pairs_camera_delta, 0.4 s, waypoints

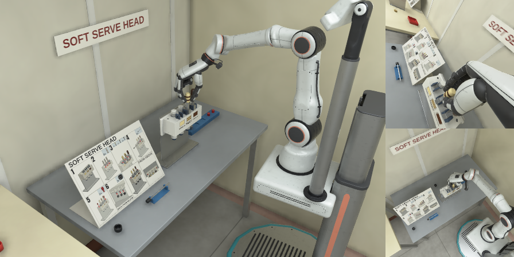R -22 -145 1686, -6 85 52, -100 -2 -7, 13, tips 21 48 176, 34 83 178, 8 83 177, -14 61 79, -31 59 72. Base. Camera 1128, 1 -85 -53

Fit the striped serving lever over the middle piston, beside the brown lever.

position x=-7 y=-1 z=+6 rotation rx=+0.1 ry=-0.7 rz=-0.3 grip=-13 thumb thumb_x=+0 thumb_y=+20 thumb_z=-7 index index_x=-3 index_y=-11 index_z=-4 middle middle_x=+0 middle_y=-10 middle_z=-4 ring ring_x=+0 ring_y=+0 ring_z=+0 little little_x=+1 little_y=+0 little_z=+0 | base forward=+0 left=+0 turn_left=+0.0
